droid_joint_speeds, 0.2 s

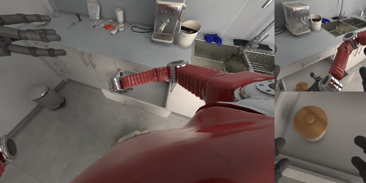R joints 57 24 -88 98 -156 92 15, 517 -118 781, 47 -28 -84, -47 -88 3, 104, tips 19 -60 147, 18 60 147, -18 59 147, -18 -60 146. L joints 46 27 -8 122 -85 81 -104, 447 71 1245, 18 -95 -27, -98 -19 2, 126, tips 18 74 147, 18 -74 147, -18 -74 147, -18 74 147. Torso joints 470. Camera 88 -30 1379, 48 -23 -84, -43 -90 0

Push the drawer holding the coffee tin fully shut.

[0.22, -0.33, -0.89, 0.38, -0.13, 0.76, 1.29, 0.17, 0.000, 0.000, 0.000, 0.000, 0.000, 0.000, 0.000, 0.000, 0.000, 0.000, 0.000, 0.000, 0.01, 0.00, 0.00, 0.00, 0.00, 0.00, 0.01, 0.00, 0.000, 0.000, 0.000, 0.000, 0.000, 0.000, 0.000, 0.000, 0.000, 0.000, 0.000, 0.000, -0.003]
